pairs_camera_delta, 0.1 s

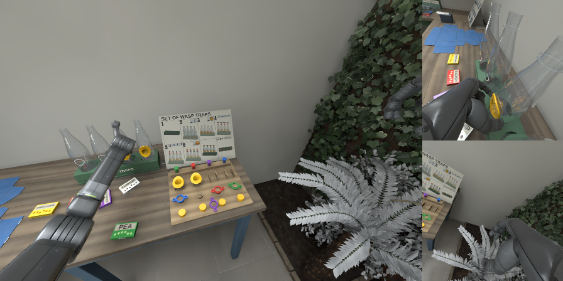R 440 -44 334, 0 81 59, 9 -59 80, 52, tips 15 13 124, 24 80 125, 7 80 125, -10 40 66, -21 39 59. L -446 71 756, -2 17 98, 94 -33 8, 36, tips 15 -12 124, 15 -82 125, 7 -45 63, -10 -43 56, -22 -42 51. Base. Head 0 36. Camera 644, 0 -81 -59

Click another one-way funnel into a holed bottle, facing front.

R: position x=+0 y=+0 z=+0 grip=-1 thumb thumb_x=+0 thumb_y=+0 thumb_z=+0 index index_x=+0 index_y=+0 index_z=+0 middle middle_x=+0 middle_y=+0 middle_z=+0 ring ring_x=+0 ring_y=+0 ring_z=+0 little little_x=+0 little_y=+0 little_z=-1 | L: position x=+0 y=+0 z=+0 grip=+3 thumb thumb_x=+0 thumb_y=+1 thumb_z=+0 index index_x=+0 index_y=-3 index_z=+0 middle middle_x=+0 middle_y=+0 middle_z=+0 ring ring_x=+0 ring_y=+0 ring_z=+0 little little_x=+1 little_y=+1 little_z=+1 | base forward=+0 left=+0 turn_left=+0.0 | head pan=+0.1 tilt=+0.1
